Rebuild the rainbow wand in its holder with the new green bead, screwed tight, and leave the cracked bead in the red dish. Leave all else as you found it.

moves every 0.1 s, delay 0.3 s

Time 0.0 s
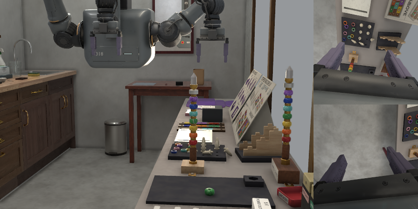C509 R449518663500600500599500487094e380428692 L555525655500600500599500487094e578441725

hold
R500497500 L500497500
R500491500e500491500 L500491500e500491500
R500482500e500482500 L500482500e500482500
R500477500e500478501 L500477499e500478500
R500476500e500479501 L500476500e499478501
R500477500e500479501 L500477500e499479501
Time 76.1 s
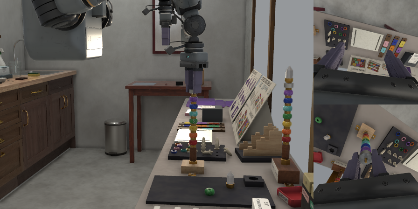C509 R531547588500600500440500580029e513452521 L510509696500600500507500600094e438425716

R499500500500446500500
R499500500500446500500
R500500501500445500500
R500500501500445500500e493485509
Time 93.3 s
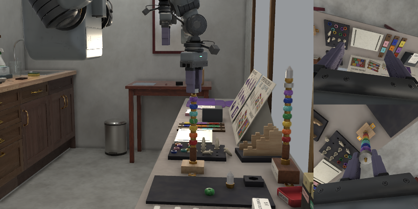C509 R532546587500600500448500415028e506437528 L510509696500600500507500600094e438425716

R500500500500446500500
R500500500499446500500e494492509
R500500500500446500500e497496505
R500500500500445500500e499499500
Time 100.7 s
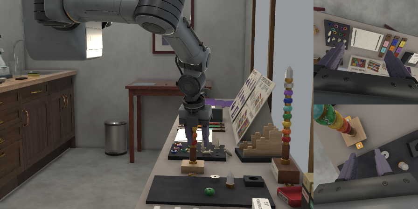C509 R533584568515593534592499461041e503487479 L510509696500600500507500600094e438425716

R491472520512519489500e498512501
R500480521509514491500e507509510
R509488520505509494500e513508516
R517494519502504497500e515504519
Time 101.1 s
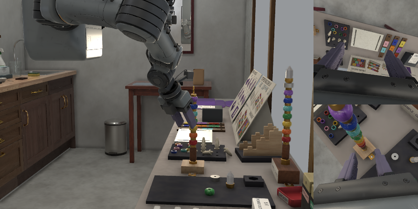C509 R525570576542579546574499433041e495492471 L510509696500600500507500600094e438425716

R520498517e514500518
R517500512e510499514
R511500508500500500460e507498509
R505500504500500500460e503500505
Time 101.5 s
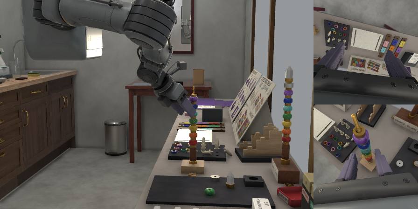C509 R528563585556570545563500422041e500495477 L510509696500600500507500600094e438425716

R502500502500500500460e502500500
hold
R500500500500500500471
hold
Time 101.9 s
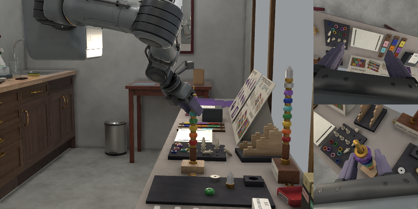C509 R533563589556570545563500422041e503494482 L510509696500600500507500600094e438425716

hold
hold
R500495500502500499500
R500488499504500499500
R500480499504500499500
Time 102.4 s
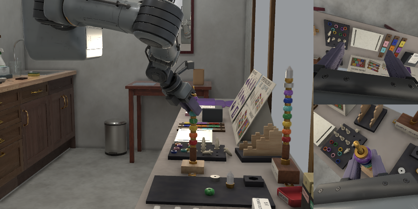C509 R533563589556570545563500422027e503494482 L510509696500600500507500600094e438425716

R500474500
R500473501501500500500
R500473500
R500473500
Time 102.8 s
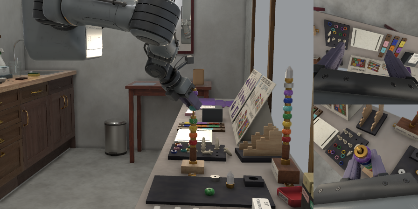C509 R533558589557567548563502422027e501493479 L510509696500600500507500600094e438425716

R500473501
R500474501499500500500e506475507
R500475499498500500500e505474507
R501479496497500501500e504475506
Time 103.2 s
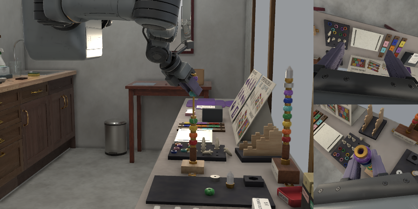C509 R533546589557567549563503422027e503485479 L510509696500600500507500600094e438425716

R500486492496500501500
R499498483496500501500
R498510473497500501500
R498519468
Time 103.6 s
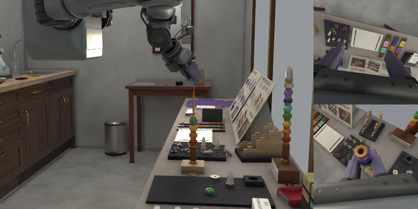C509 R533535588556569546563501422027e504474482 L510509696500600500507500600094e438425716

R498524468499500500500
R498526471
R499526475
R499526479
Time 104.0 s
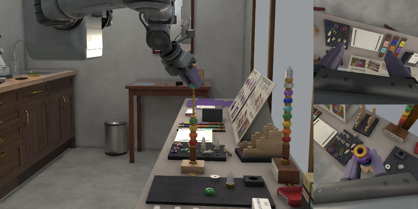C509 R533540576555571544563499422027e498476473 L510509696500600500507500600094e438425716

R499526482e477515482
R499526484
R500526486
R499526488
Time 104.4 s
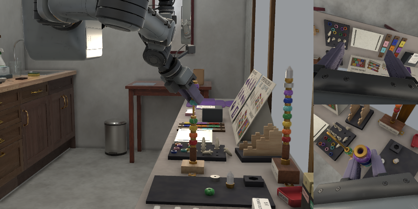C509 R532552565555571543563498422027e485486461 L510509696500600500507500600094e438425716

R499526488
R499526489
R500526490
R500526491
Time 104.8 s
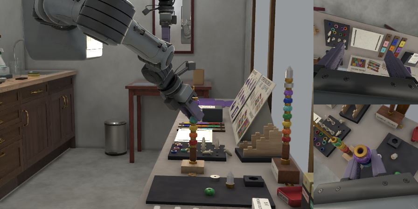C509 R532564559555571543563498422027e477492456 L510509696500600500507500600094e438425716

R499526491
R499526491e496508500
R500526491e498507501
R500526492
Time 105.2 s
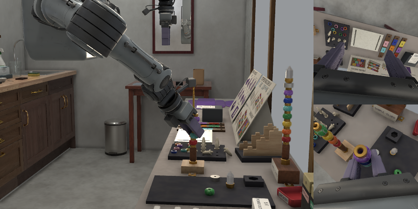C509 R532576555555571543563498422027e473498455 L510509696500600500507500600094e438425716

R499526492
R499525493
R500525495
R500526497
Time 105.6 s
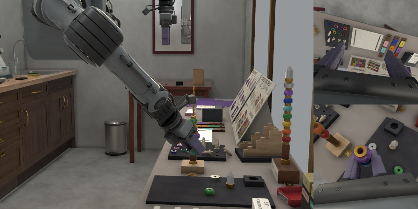C509 R532588551555571543563498422027e471502455 L510509696500600500507500600094e438425716

R499526497501500500500
R499520498
R500514499502500499500
R500507500
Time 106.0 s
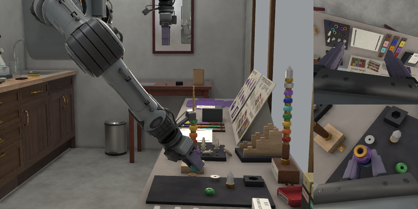C509 R532599549555571544563498422027e471507457 L510509696500600500507500600094e438425716

hold
hold
hold
hold
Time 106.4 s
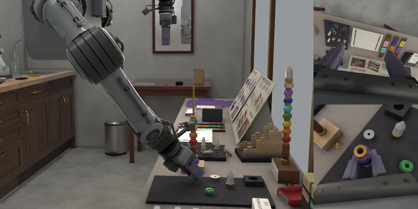C509 R531605549556570545563500422027e471511459 L510509696500600500507500600094e438425716

R501504500
R501508500
R500509500
R500508500500500500515
R500505500
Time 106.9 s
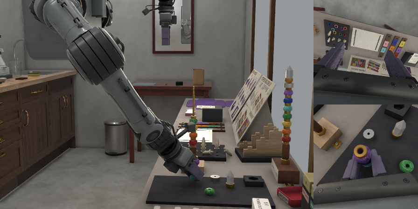C509 R532606549556570545563500422027e471511459 L510509696500600500507500600094e438425716

hold
hold
hold
hold
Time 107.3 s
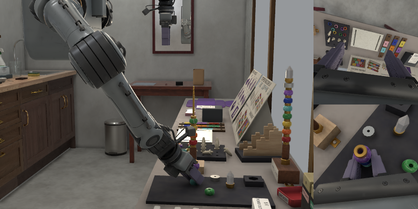C509 R532609549556570545563500422027e472513460 L510509696500600500507500600094e438425716

hold
hold
R497496497
R493490494
R486482489e488485487
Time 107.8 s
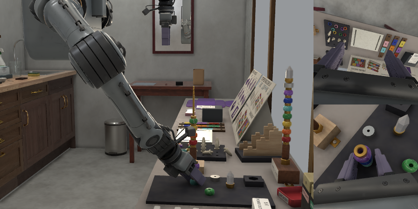C509 R531609549556570545563500422042e472513460 L510509696500600500507500600094e438425716

R482474488
R485465494
R490458503
R495456516
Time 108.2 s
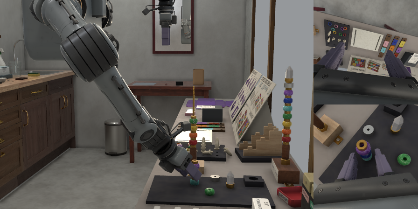C509 R527603545556570545563500422042e469510457 L510509696500600500507500600094e438425716

R497457527
R498463537e524495509
R498471544
R499479549
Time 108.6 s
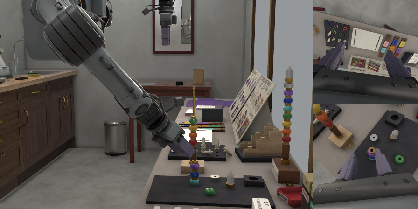C509 R523584549556570545563500422042e463501451 L510509696500600500507500600094e438425716

R501485551
R508489548
R516493542
R521497531e533499533
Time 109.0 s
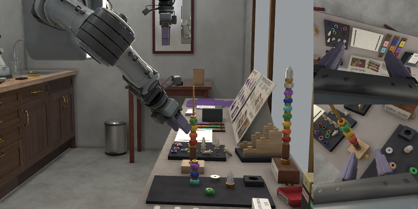C509 R522573569556570545563500422042e477502458 L510509696500600500507500600094e438425716

R522499521e523497525
R518500513
R511500509
R505500504
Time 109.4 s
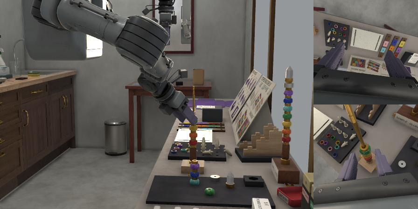C509 R528570585556569545563500422042e494504475 L510508696500600501507499600094e438425716

hold
R500500500
R500500500500500500460
R500500500500500500460
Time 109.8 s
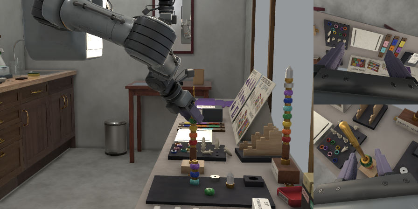C509 R534570589556570545563500422042e499504480 L510508696500600500507500600094e438425716

R499500500500500500460
hold
R500500500500500500460
hold
hold
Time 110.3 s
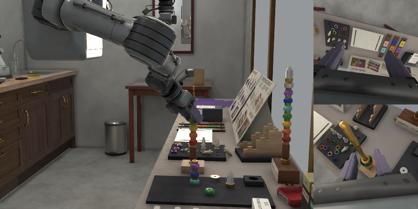C509 R533570589556570545563500422032e499504480 L510509696500600500507500600094e438425716

hold
R500494500502500500500
R500487500504500499500
R500481500504500499500
R500477500
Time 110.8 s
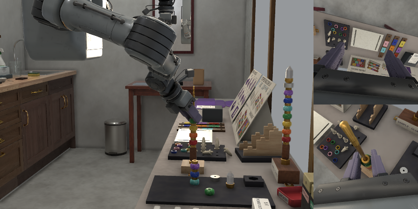C509 R533570589556570545563500422027e499504480 L510509696500600500507500600094e438425716

R500474500
R500473500
R500474500500500500500
R500474500
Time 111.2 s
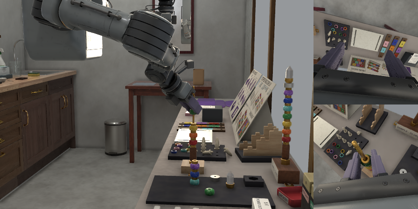C509 R533560589556567548563503423027e498501477 L510509696500600500507500600094e438425716

R500474500e507479505
R500474500e507477506
R501474501e507477506
R501475500499500500500
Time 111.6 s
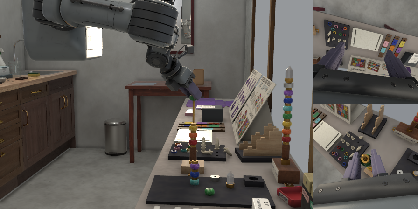C509 R533549589556567549563503423027e500494478 L510509696500600500507500600094e438425716

R502478498497501500500
R505483495496502501500
R513492487497503501500
R521502478497505501500
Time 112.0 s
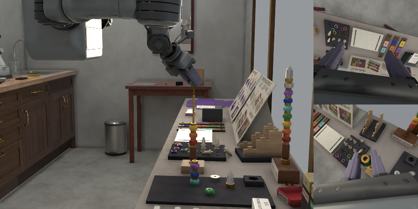C509 R534537589557567548563502422027e503484480 L510509696500600500507500600094e438425716

R527512470498507501500
R531518465499509500500
R533522463499510500500
R533524464499509500500
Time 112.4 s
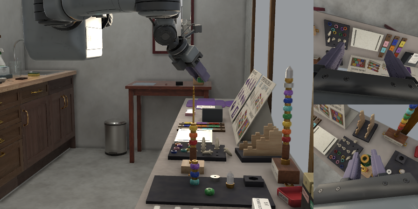C509 R541535582558570541558499419027e503479480 L510509696500600500507500600094e438425716

R531525465500509500500e485512486
R529525466500509500500e488510487
R527525469500508499500e490510492
R525526472500508499500
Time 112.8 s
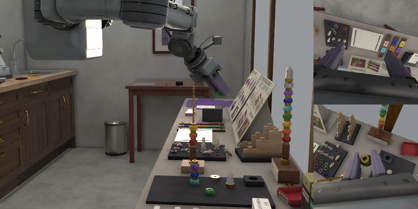C509 R555546566563571531546498411027e496485471 L510508696500600500507500600094e438425716

R523526473500508500500
R522525475500507500500
R522525476500507500500
R521526476500507500500
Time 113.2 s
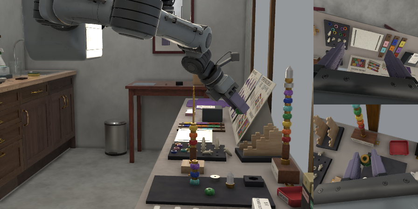C509 R567557552567571523534498406027e492490467 L510509696500600500507500600094e438425716

R521526476500507499500
R521525476500507499500
R521525476500507500500
R520526475500508500500
